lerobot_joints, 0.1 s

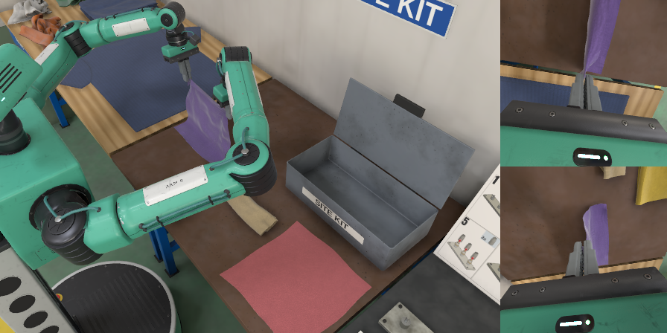R joints 105 26 -91 86 -72 88 -28, 626 -57 201, -1 17 -98, -100 2 2, 3. L joints 95 41 -77 90 102 -97 -39, 630 197 205, 0 -21 -98, -100 1 0, 3. Torso joints 513. Base. Camera 48 -903 1012, 42 56 -71, 78 -62 -2
{"right_j1.pos": 104.7, "right_j2.pos": 25.6, "right_j3.pos": -91.3, "right_j4.pos": 85.9, "right_j5.pos": -71.9, "right_j6.pos": 87.5, "right_j7.pos": -27.9, "right_grip.pos": 3, "left_j1.pos": 95.3, "left_j2.pos": 41.2, "left_j3.pos": -77.2, "left_j4.pos": 90.2, "left_j5.pos": 101.7, "left_j6.pos": -96.9, "left_j7.pos": -39.0, "left_grip.pos": 2, "t1.pos": 513.2, "forward.pos": 0.0, "left.pos": 0.0, "turn_left.pos": 0.0}

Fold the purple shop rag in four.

{"right_j1.pos": 103.0, "right_j2.pos": 24.5, "right_j3.pos": -91.9, "right_j4.pos": 82.6, "right_j5.pos": -73.2, "right_j6.pos": 86.7, "right_j7.pos": -30.3, "right_grip.pos": 5, "left_j1.pos": 93.9, "left_j2.pos": 39.8, "left_j3.pos": -77.7, "left_j4.pos": 87.0, "left_j5.pos": 99.9, "left_j6.pos": -95.7, "left_j7.pos": -41.4, "left_grip.pos": 5, "t1.pos": 513.1, "forward.pos": 0.0, "left.pos": -0.2, "turn_left.pos": 0.0}
